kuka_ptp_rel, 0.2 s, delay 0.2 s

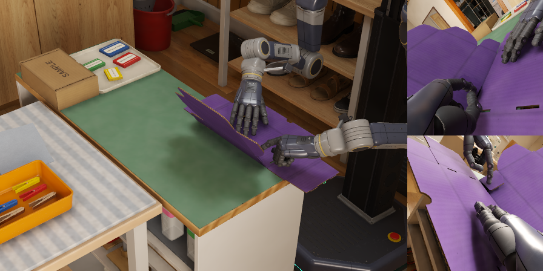R joints -9 3 -1 113 29 -73 -35, 436 -41 803, 18 17 -97, 67 70 25, 30, tips 55 104 74, 27 143 97, 4 154 101, -18 145 98, -40 123 85. L joints 64 36 -63 94 75 -66 -47, 516 176 844, 23 -29 -93, -58 72 -37, 0, tips 33 -78 95, 30 -110 121, 6 -40 64, -10 -37 59, -22 -37 54. Torso joints 508. Base. Camera 1479 1178 1954, -47 -65 -59, -82 57 1

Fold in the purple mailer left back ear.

R: GRIP(14.9)
R: SET_index({index_x 0.1, index_y 0.8, index_z -1.0})
L: PTP_REL {A1 0.23, A2 0.24, A3 0.02, A4 0.19, A5 0.15, A6 -0.56, A7 0.01}
